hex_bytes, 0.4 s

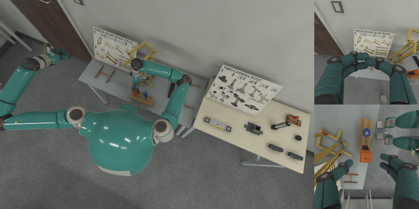R -133 1004 507, -10 99 -4, -22 -6 -97, 64, tips 0 -41 145, 12 40 146, -12 39 146. L -547 799 617, 27 58 77, 94 0 -34, 0, tips 0 5 129, 12 -4 130, -12 -3 130. Base. Camera 1295, 1 94 33, 100 -1 0

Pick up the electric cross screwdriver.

67D7D39358B091D9807D7800800800800800800800800800800800800800800800FF7800800800800800800800800800800800800
